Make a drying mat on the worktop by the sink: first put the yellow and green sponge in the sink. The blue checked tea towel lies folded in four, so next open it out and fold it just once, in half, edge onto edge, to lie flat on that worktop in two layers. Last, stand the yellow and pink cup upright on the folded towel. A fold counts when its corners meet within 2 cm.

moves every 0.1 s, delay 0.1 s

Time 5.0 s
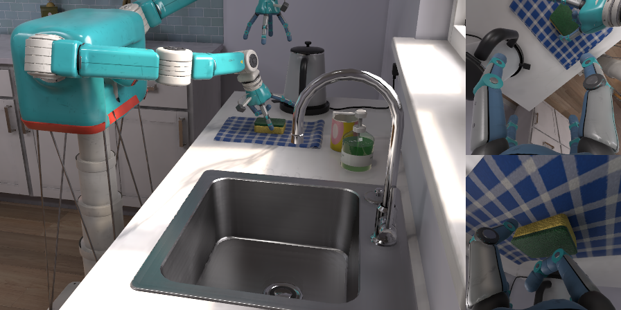C523 R526642654538590521487483598097t500445623i483500579m500555624r407500611e459582589 L526582692499600500478500402126t500573623i573500623m500427623r427500623e476541744

R500507500
R500501500
hold
hold
Rt500515500m500489499
Rt500524501m500483500
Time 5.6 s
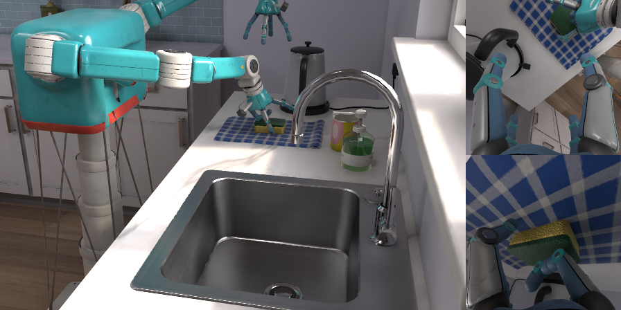C523 R527644654538590521487483598096t500445623i483500579m500555624r407500611e459584590 L526582692499600500478500402126t500573623i573500623m500427623r427500623e476541744

Rt500523500m500484500
Rt500515500m500487500
Rm500487500
Rm500487499
hold
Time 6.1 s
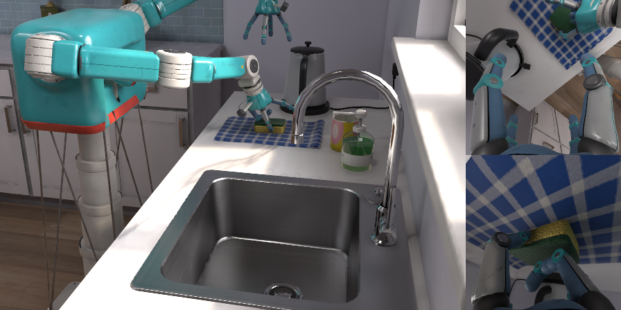C523 R527644654538590521487483598055t500469624i483500579m500537624r407500611e459584590 L526582692499600500478500402126t500573623i573500623m500427623r427500623e476541744

Rm500492499
hold
hold
R495483497500501500500
R492467494500503500500
R491459492500503500500
